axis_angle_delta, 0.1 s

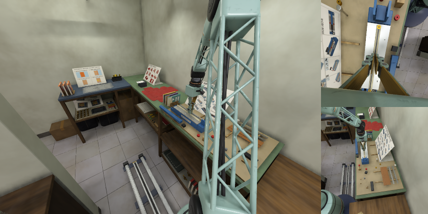R 583 -484 115, 0 0 -100, 0 100 0, 2. Base. Camera 56 162 648, 72 -45 -53, -53 -85 0

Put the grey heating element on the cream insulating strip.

position: 0.0 0.0 -0.6; rotation: -0.21 0.98 0.00 0.7; gripper: 0.0
base: 0.0 0.0 0.0
